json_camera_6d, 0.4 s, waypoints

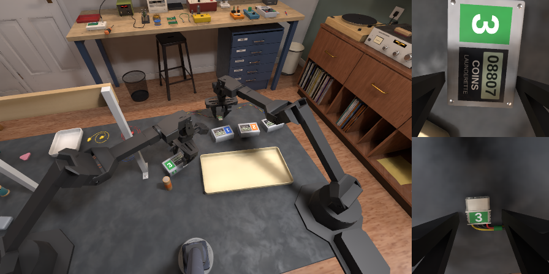R 70 -107 939, -2 61 79, -98 14 -13, 40. L -101 85 750, -14 72 68, -63 -59 50, 66. Camera 664, 0 -65 -76
{"right": {"position": [0.070, -0.107, 0.939], "rotation": [0.188, 0.778, -0.600, -0.982, 0.136, -0.132], "gripper": 0.040}, "left": {"position": [-0.101, 0.085, 0.750], "rotation": [-0.767, 0.353, -0.535, -0.626, -0.595, 0.504], "gripper": 0.066}}

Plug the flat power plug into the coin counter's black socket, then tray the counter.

{"right": {"position": [0.070, -0.105, 0.943], "rotation": [0.189, 0.776, -0.602, -0.982, 0.134, -0.135], "gripper": 0.040}, "left": {"position": [-0.101, 0.096, 0.763], "rotation": [-0.763, 0.330, -0.556, -0.626, -0.594, 0.506], "gripper": 0.066}}
